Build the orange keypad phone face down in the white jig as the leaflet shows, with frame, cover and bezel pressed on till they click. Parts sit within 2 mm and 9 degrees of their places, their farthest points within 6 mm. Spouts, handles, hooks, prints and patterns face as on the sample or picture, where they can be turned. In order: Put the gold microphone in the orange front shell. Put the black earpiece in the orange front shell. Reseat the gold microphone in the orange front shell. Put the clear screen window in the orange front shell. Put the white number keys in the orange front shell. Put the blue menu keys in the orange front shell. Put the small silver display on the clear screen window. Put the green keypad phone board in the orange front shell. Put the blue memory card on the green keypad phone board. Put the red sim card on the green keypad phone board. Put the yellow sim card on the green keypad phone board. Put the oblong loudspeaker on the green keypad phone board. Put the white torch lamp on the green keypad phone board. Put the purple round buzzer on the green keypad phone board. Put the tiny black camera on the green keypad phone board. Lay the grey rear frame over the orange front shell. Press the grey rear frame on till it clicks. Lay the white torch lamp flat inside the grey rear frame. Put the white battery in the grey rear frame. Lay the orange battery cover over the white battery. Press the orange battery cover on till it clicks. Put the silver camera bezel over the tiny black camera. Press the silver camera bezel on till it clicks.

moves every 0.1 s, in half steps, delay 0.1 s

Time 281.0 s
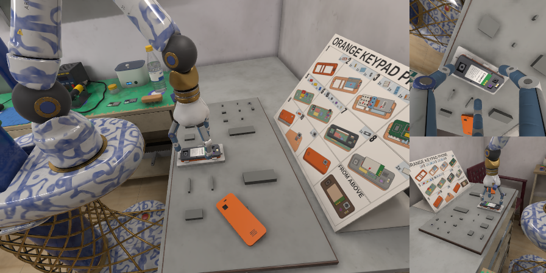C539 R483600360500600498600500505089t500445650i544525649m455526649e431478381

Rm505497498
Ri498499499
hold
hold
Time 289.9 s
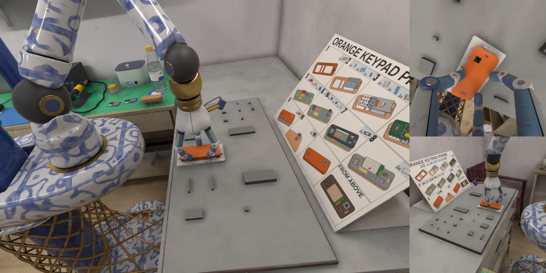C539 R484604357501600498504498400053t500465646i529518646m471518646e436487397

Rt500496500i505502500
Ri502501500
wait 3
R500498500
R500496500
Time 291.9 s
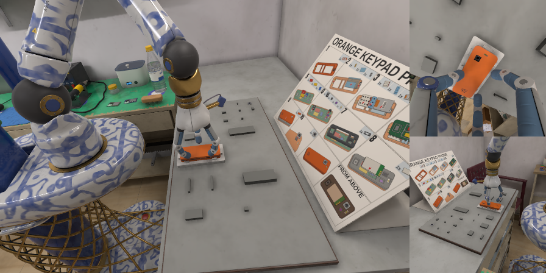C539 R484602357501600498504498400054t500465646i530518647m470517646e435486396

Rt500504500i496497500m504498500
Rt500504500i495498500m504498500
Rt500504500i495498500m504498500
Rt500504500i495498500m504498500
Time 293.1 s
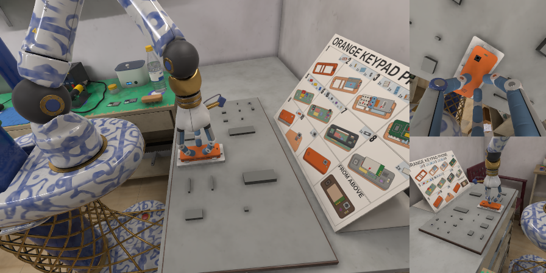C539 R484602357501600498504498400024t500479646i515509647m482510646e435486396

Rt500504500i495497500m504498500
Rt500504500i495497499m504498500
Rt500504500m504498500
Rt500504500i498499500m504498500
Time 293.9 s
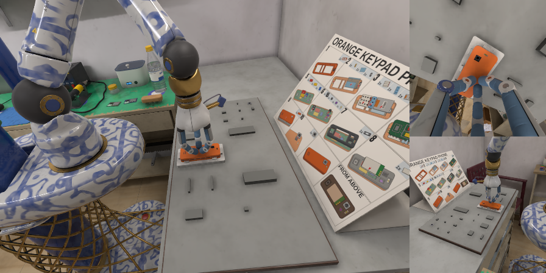C539 R484602357501600498504498400004t500489646i508504646m491505646e435486396

Rt500502499i497499498m503499498
R500500502t500508496i489494493m512494493
Rt500503499i496498498m505498498
R499500504t500501500i499499500m502500500
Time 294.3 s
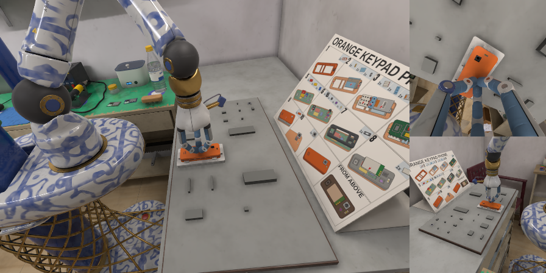C539 R484602357501600498504498400000t500492645i506503645m494503645e435486396

R499500504i499500499m501500500
R499502506t500499501i503502501m498502501
R499502506t500500501i502501501m499501501
R499502506i501501501
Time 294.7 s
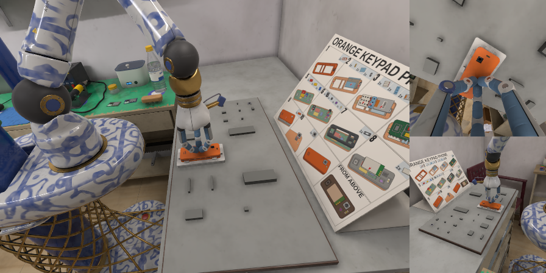C539 R484602359501600498504498400003t500490646i508504646m492504646e434486397

R499502506
R501500506
R501500504
hold
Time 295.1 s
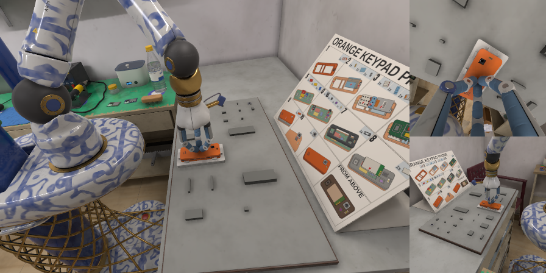C539 R484602360501600498504498400003t500491647i508505647m492504646e434486398

R499500502
R500502502
R500504500
R500504500
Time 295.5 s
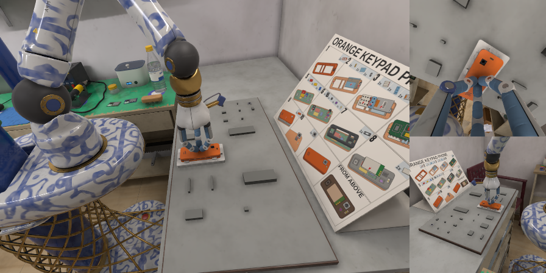C539 R484603360501600498504498400003t500491647i508505647m492504646e434486398

R500504500
R500506500
R500508500
R500510500
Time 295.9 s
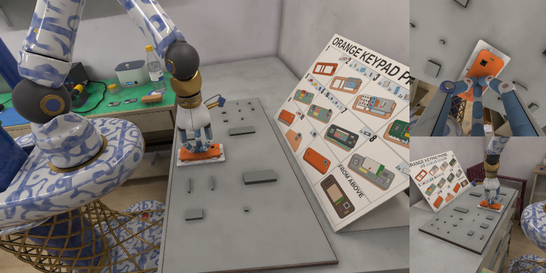C539 R484604360501600498504498400003t500491647i508505646m492505646e435487398

R500514500
R500516500t500499500
R500520500
R500522500
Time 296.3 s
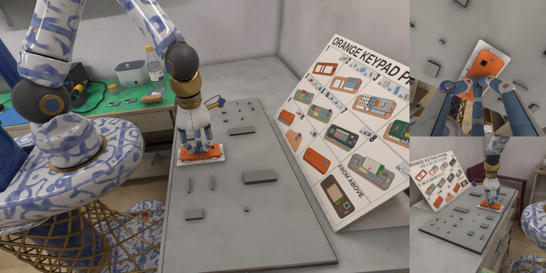C539 R484604360501600498504498400003t500491646i508505646m492504646e435487398

R500526502i499499500m501500500
R500528502t500505498i493496497m507496497
R500530502499500502500t500511495i486492492m514492492
R500530500t500516491i480488485m520488485
Rt500518489i478486482m522487482
Rt500518490i477486482m523487482
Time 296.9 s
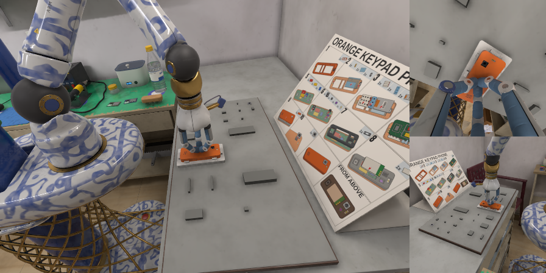C539 R484605361501600498504498400000t500494644i505503644m495503644e436487398

R501522496t500521487i474485478m526485478
R501516496t500523485i472483474m528483474
R499508496
R499500496
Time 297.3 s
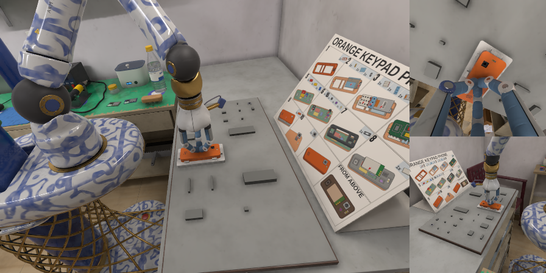C539 R484605361500600498504498400000t500494643i505503643m495503643e436487398

R499490496t500522485i472484475m528484475
R500480498t500522485i473484476m528484476
R500474500t500521486i474484477m527485477
R500476498t500520487i475485478m526485478
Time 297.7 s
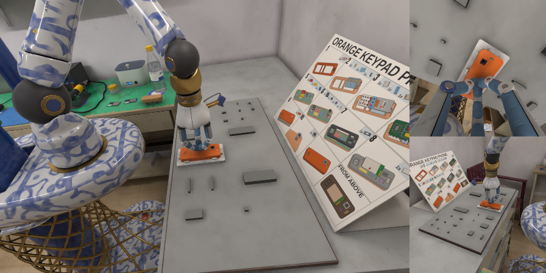C539 R484601360500600498504498400000t500494644i505503644m495503644e433486397

R500482498t500519488i476486480m524486480
R500488500t500518489i477486481m523487481
Rt500515491i481488485m520488485
Rt500508495i488492492m512492492
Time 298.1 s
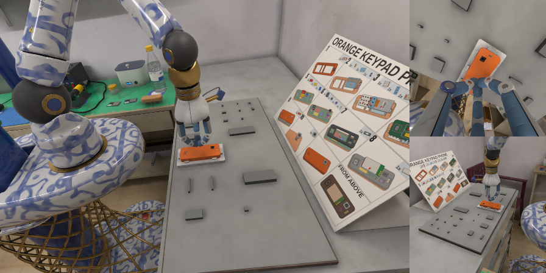C539 R484598360500600498504498400000t500494644i505503644m494503644e431484397

Rt500502498i496496497m504497497
R500500500t500498500i501499500m499500500
Rt500495502i505502502m496502502
Rt500478507i519510507m481510507
Rt500453508i542524508m463521508
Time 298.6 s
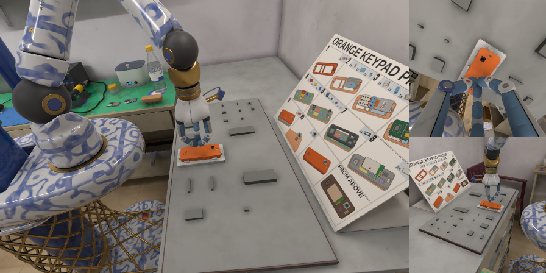C539 R484598360500600498504498400004t500489646i509504646m491504646e431484397

Rt500441502i552530503m452528504
Rt500455497i547528496m457526498
Rt500473494i529518493m469519494
Rt500486496m482511494
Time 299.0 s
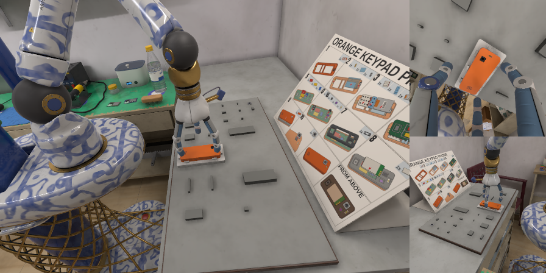C539 R484598360500600498504498400125t500428650i563535651m442533652e431484397

Rt500491497
hold
hold
Rt500509500i496498500m505497500
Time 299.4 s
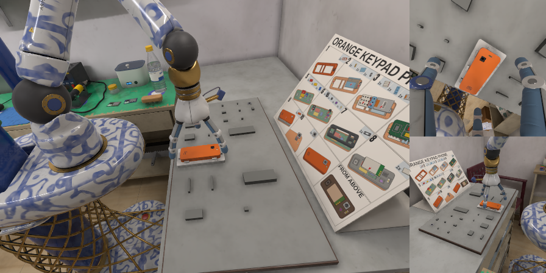C539 R484598360500600498504498400142t500417647i571541647m429541647e431484397

Rt500524506i480489506m520489506
Rt500538507i474485506m526485506
Rt500536504i474485504m526485504
Rt500524501i475485501m525486501
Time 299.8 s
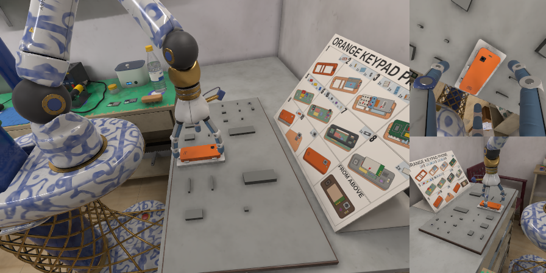C539 R484598360500600498504498400099t500447653i551530652m449529652e431484397

Rt500514498i480489498m520489498
Rt500510497i485491497m515492497
Rt500511495i490494496m510494496
Rt500509495i492495495m508495495
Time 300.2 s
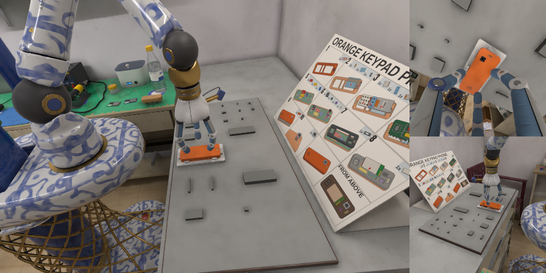C539 R484598360500600498504498400048t500468651i528516651m472516651e431484397

Rm505497497
hold
hold
R505500505500496500500t500486494i512507494m489507493
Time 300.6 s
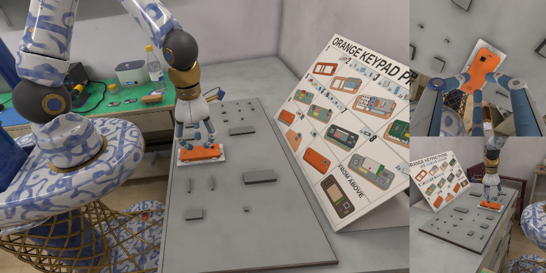C539 R484598360500600498504498400033t500476647i521512646m478512647e431484397

R509500514500490500500t500490490i507504487m493504486
R517500527500482500500t500495487m495503487
R526498539500474500500t500505491i497498492m503498492e504510516
R539498553500462500500t500506495i493496497m508495497e506514519
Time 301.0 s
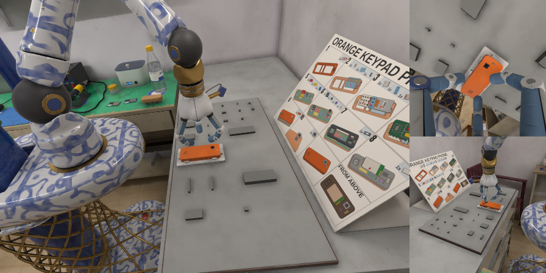C539 R488598366500600497517498402046t500468634i527515634m473516633e432486399

R548500567500452500500i491495499m509494499
R555502578502446500500t500503500i491495500m506496500
R559506587502438500500t500505500i495497500m504498500
R562512590502436500500t500507500i496498500m504498500
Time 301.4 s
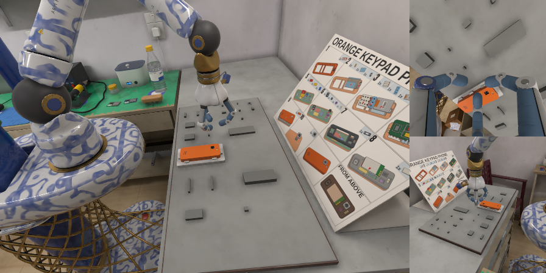C539 R498599380500600497550498413030t500473633i518510633m481510633e434489402

R564518592502436500500
R564524592502436500500t500504500m502499500
R564528592502436500500t500501500
R566528591502434500500t500503498i494497497m506497497
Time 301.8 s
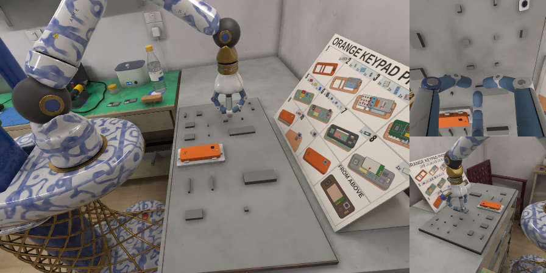C539 R514604403499600497588499453021t500480633i515509633m484509633e444500408

R566526589504436499500t500502500i500500499m501500500e545562516
R560524581503442497500t500503498i496498497m504498497
R552520572503448497500t500501501i503501501m497501501
R542516558501458498500
